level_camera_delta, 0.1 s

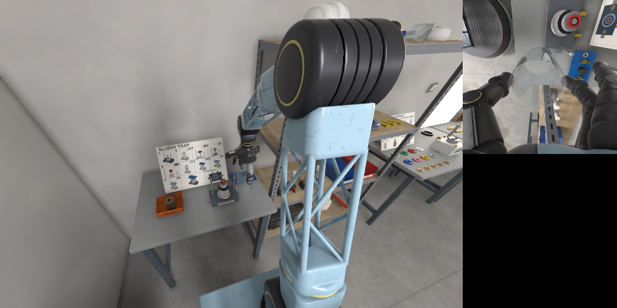R 70 598 618, 0 100 1, -29 -1 96, 84, tips 0 -58 176, 30 96 175, 0 49 178, -30 96 176. Camera 1657, 0 61 79, 100 0 0

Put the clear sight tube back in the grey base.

R461465500499500500485t500520499i500499501m500471495r500499500
